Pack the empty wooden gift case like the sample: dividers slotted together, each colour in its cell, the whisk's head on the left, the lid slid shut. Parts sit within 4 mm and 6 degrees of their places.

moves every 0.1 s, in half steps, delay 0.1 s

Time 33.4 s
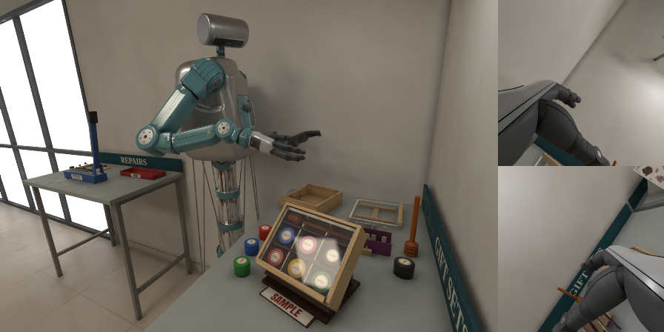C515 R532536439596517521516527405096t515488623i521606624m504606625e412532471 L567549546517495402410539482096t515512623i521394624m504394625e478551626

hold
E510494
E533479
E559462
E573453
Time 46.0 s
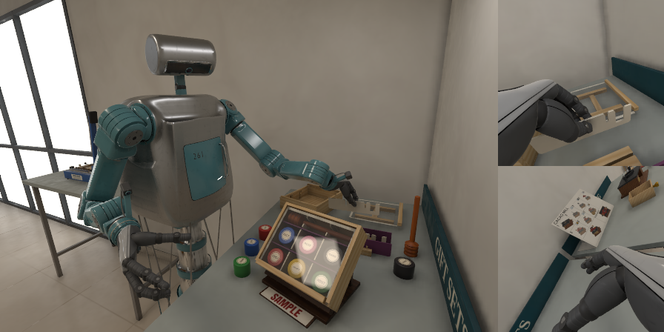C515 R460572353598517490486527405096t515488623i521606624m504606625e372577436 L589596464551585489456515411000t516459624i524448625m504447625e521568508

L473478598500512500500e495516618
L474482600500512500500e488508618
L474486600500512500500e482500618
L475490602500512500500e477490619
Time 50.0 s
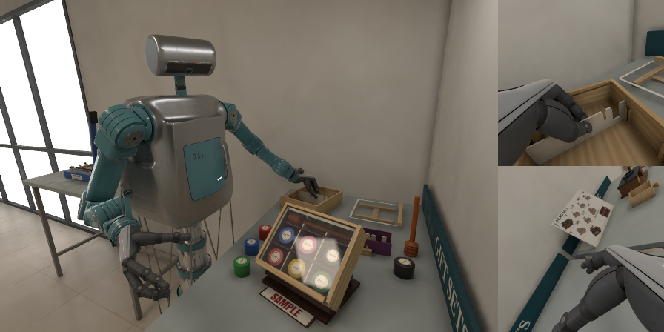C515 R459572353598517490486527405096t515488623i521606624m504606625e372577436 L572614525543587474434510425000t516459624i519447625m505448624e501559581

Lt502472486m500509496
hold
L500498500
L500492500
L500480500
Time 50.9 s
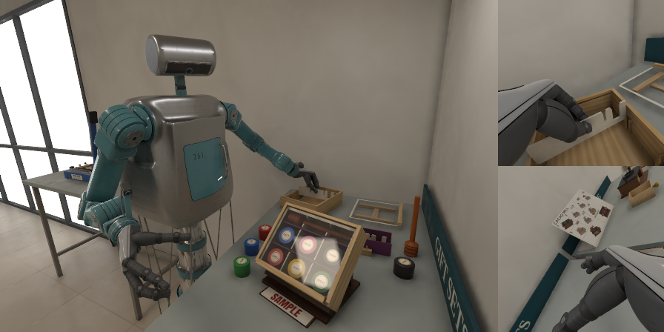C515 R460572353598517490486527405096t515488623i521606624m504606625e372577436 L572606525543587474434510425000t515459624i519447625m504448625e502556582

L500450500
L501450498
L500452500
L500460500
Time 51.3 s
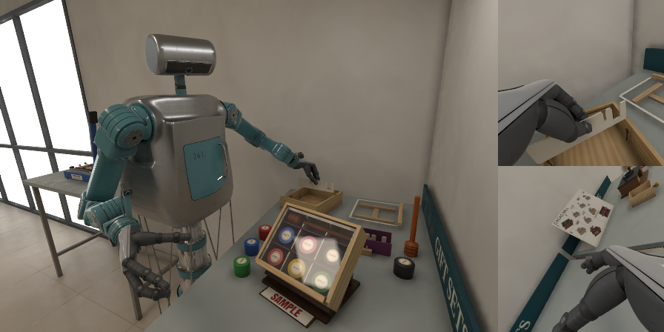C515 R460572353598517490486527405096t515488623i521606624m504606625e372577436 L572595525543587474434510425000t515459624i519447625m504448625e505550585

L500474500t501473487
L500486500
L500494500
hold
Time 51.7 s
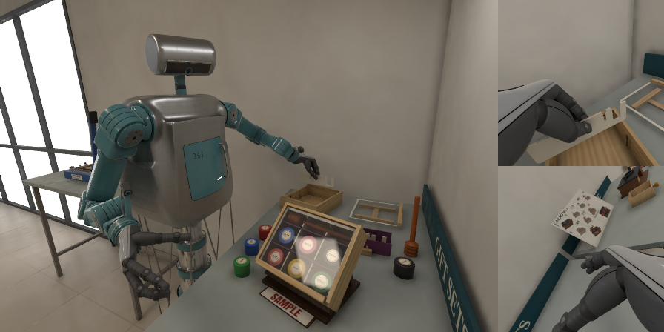C515 R460572353598517490486527405096t515488623i521606624m504606625e372577436 L572590525543587474434510425000t515459624i519447625m504448625e506547586

hold
L500504500500502500500
L500512500501508498500
L500520500505514497500
L500524500507516495500
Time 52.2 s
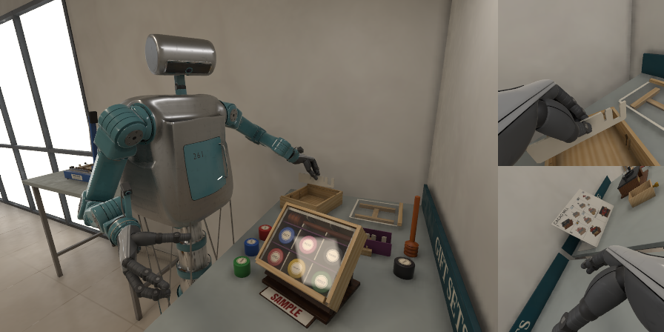C515 R460572353598517490486527405096t515488623i521606624m504606625e372577436 L572591525542587473432510427000t515459624i519447625m504448625e506546586

L500522500504514495500
L500514500503510497500
L500508500
hold
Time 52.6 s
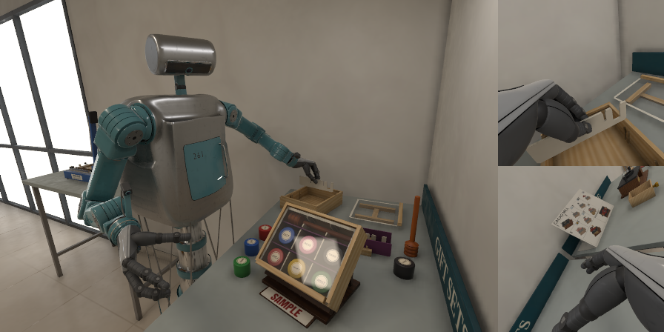C515 R460572353598517490486527405096t515488623i521606624m504606625e372577436 L572596525542586472426515435000t515459624i519447625m504448625e505545588

hold
hold
L499506502500502500500e502496501
L497514503501502498500e500500500
L497522503e497508497
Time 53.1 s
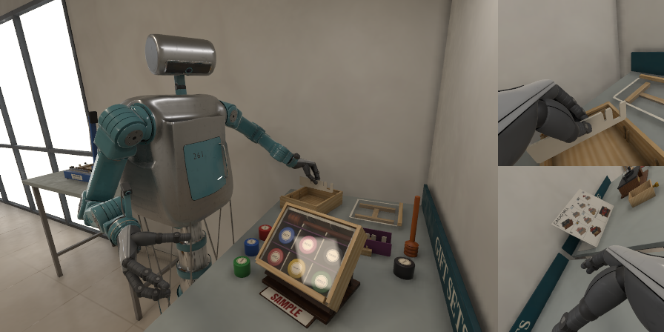C515 R460573353598517490486527405096t515488623i521606624m504606625e372577436 L572596525542586472425515435000t515459624i519447625m504448625e505544588

L498524499
L501518498
L503510497
L504504495
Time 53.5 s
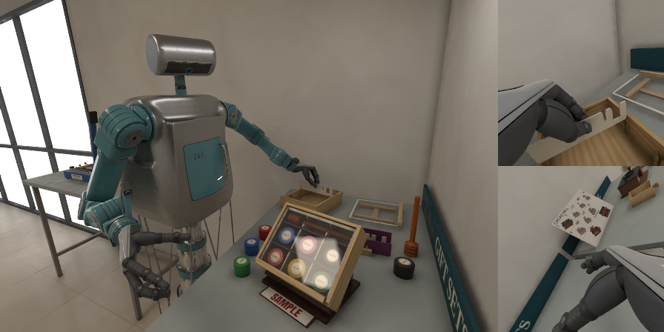C515 R460572353598517490486527405096t515488623i521606624m504606625e372577436 L572601525542586472425516436000t515459624i519447625m504448625e504547587

L504504495
L503510500
L500518500
L499526502
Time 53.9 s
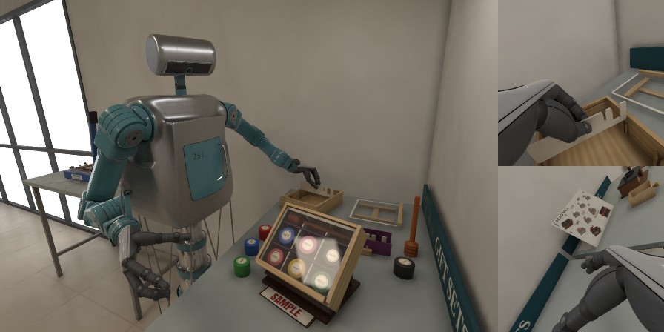C515 R460572353598517490486527405096t515488623i521606624m504606625e372577436 L573602525542586472425516436000t515459624i519447625m504448625e504549586

L499530502
L499534502
L500534500
L500530500
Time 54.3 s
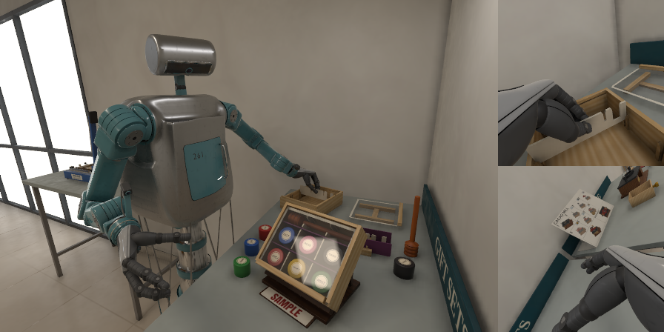C515 R460572353598517490486527405096t515488623i521606624m504606625e372577436 L572608525542586472425516436000t515459624i519447625m504448625e502553585

L500524500
L500514500
hold
hold
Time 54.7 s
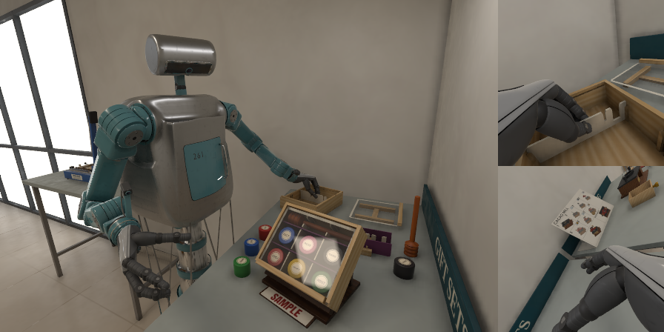C515 R460572353598517490486527405096t515488623i521606624m504606625e372577436 L572614525542586472425516436000t515459624i519447625m504448625e500556583

hold
E508499
E532498
E564497
E595496
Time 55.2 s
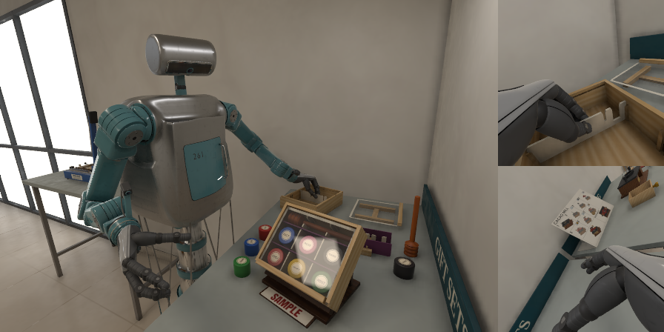C515 R460572353598517490486527405096t515488623i521606624m504606625e372577436 L572614525542586472425516436000t515459624i519447625m504448625e500556583

Lt500473487i501519491m501509495 E615495
E617494
E601495
E569496
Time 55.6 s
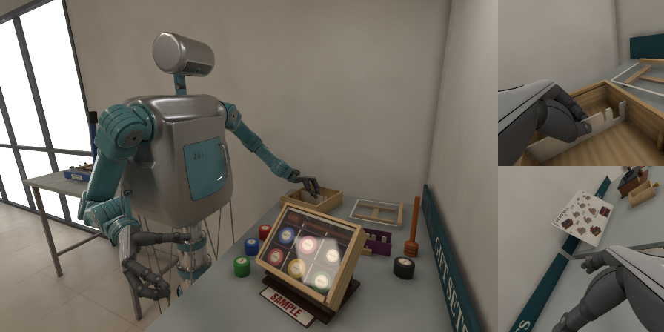C515 R460572353598517490486527405096t515488623i521606624m504606625e372577436 L572614525542586472425516436000t514459624i519447625m505448625e500556583

hold
hold
hold
hold
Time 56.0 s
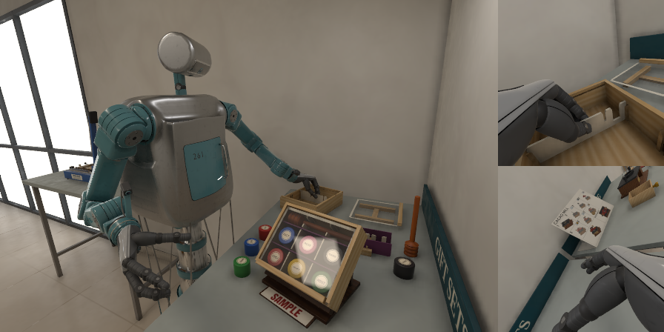C515 R460572353598517490486527405096t515488623i521606624m504606625e372577436 L572614525542586472425516436000t514459624i519447625m505448625e500556583

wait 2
Lt500474488
Lt500487495i501509496m500505497
Lt500501500i500499500m500499500
hold
Lt500501500i499498500m500498500
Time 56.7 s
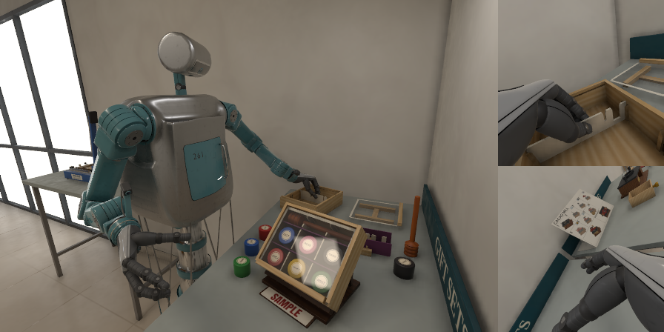C515 R460572353598517490486527405096t515488623i521606624m504606625e372577436 L572614525542586472425516436000t515461624i519446625m505447625e500556583

Lt500501500i499498500m500498500
Lt500503500i499497500m500497500
Lt500505500i501495500m500494500
Li502497500
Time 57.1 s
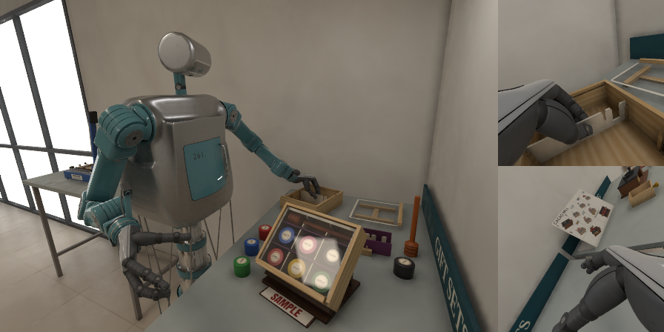C515 R460572353598517490486527405096t515488623i521606624m504606625e372577436 L572614525542586472425516436005t514463624i518443625m505444625e500556583

L500502500m499497500
Lt501501500i502499500m499499500
L500494500
L500482500
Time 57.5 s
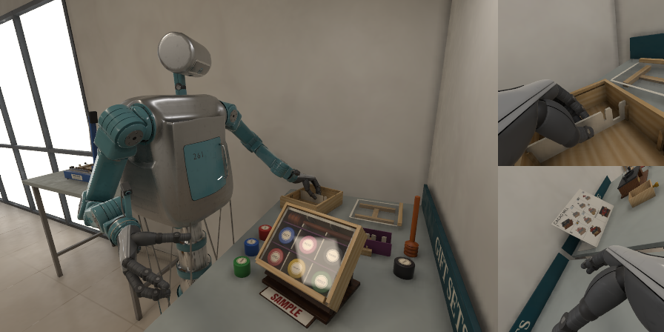C515 R460572353598517490486527405096t515488623i521606624m504606625e372577436 L572614525542586472425516436011t515466624i521440625m504440625e500556583

L500464500e514474510
L500444498e520462515
L503428493502504500500
L506420487504508497500
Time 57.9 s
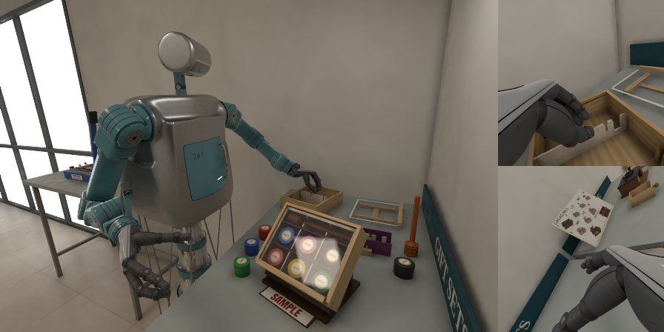C515 R460573353598517490486527405096t515488623i521606624m504606625e372577436 L572604525542586472425516436012t515466624i521440625m504440625e502551585

L513414476507516493500
L519410463511524490500
L524406454512528488500e534462497
L525404450512530488500
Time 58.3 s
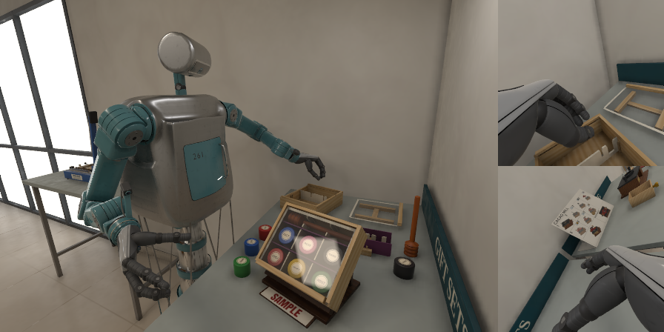C515 R460572353598517490486527405096t515488623i521606624m504606625e372577436 L575586519543586472418524448012t515466624i521440625m504440625e508543587

L525408450514532488500
L523410450514532488500
L523412450514532486500
L523416450514532486500
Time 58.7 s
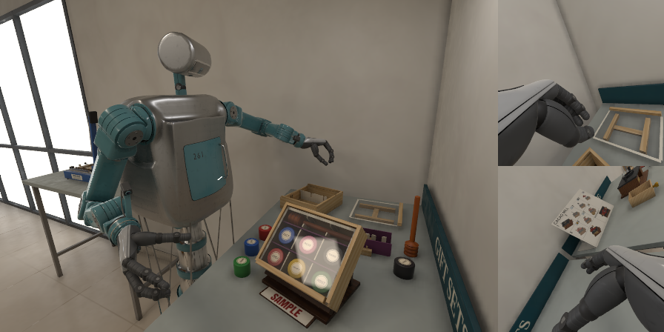C515 R460572353598517490486527405096t515488623i521606624m504606625e372577436 L581566508544585471411536471012t515466624i521439625m504440625e514537585

L523424450514534488500
L521432452514534488500
L517446453514532486500
L513462454514532486500
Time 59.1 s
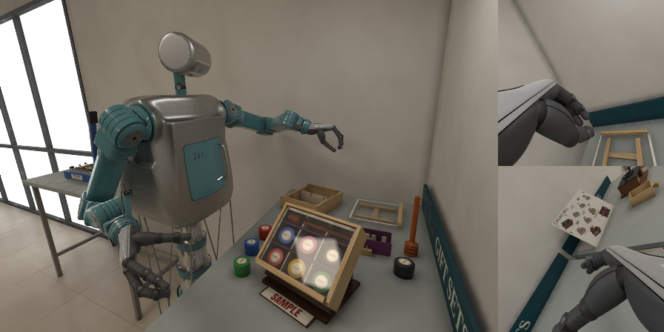C515 R460572353598517490486527405096t515488623i521606624m504606625e372577436 L585551498545584469411546497012t515466624i521439625m504440625e519536581

L512472456514532488500
L510478456512534488500
L508484458512534486500
L508490458514532486500
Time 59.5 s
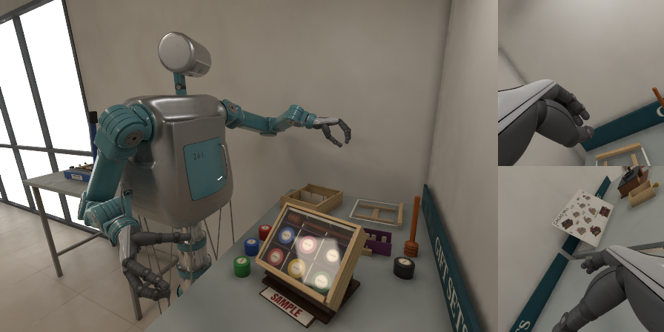C515 R460572353598517490486527405096t515488623i521606624m504606625e372577436 L588545488545583467418553523012t515466624i521439625m504440625e523537577

L506494459514532488500
L506500457514532488500
L506502459514532488500
L506502459514532488500
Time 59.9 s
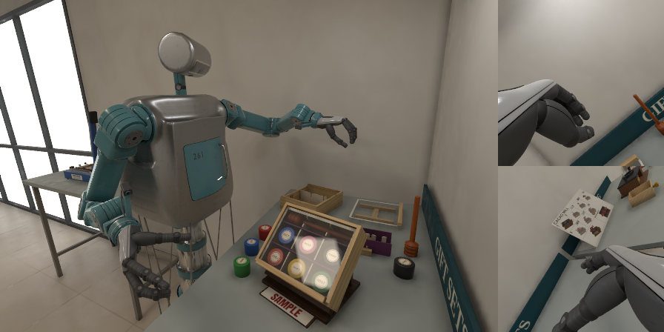C515 R460572353598517490486527405096t515488623i521606624m504606625e372577436 L589544479545583466432556547012t515466624i521439625m504440625e526537574

L506500459514534488500
L506500459514534486500
L504502459514532486500
L504504459514532488500
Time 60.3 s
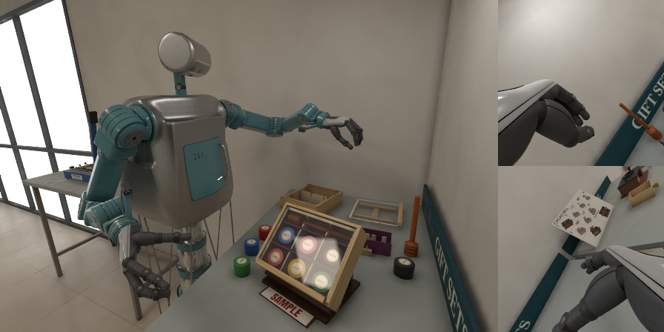C515 R460572353598517490486527405096t515488623i521606624m504606625e372577436 L590544470544582464451556567012t515466624i521439625m504440625e530537569

L504508459514532488500
L504514461514532488500
L502522461514532486500
L500524462514534486500
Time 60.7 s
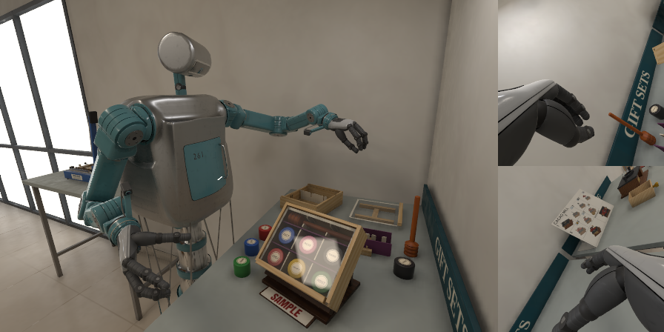C515 R460572353598517490486527405096t515488623i521606624m504606625e372577436 L591546461543582463474551582012t515466624i521439625m504440625e534535563

L498534462514534488500
L497544462514532488500
L493560463514532486500
L491574465516532486500
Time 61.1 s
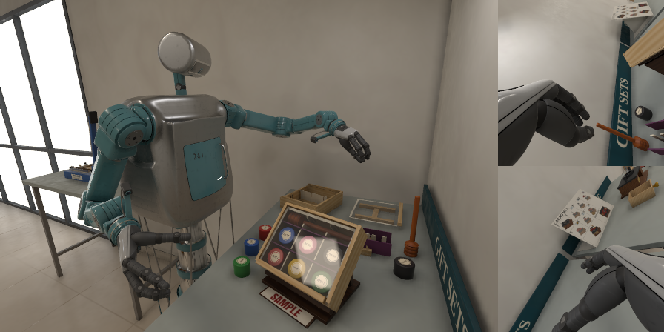C515 R460572353598517490486527405096t515488623i521606624m504606625e372577436 L591555453541582461499543590012t515466624i521439625m504440625e538536556

L489586467516532486500
L487588468514534486500
L487592468514534488500e501530451
L487596468516532488500e500530447
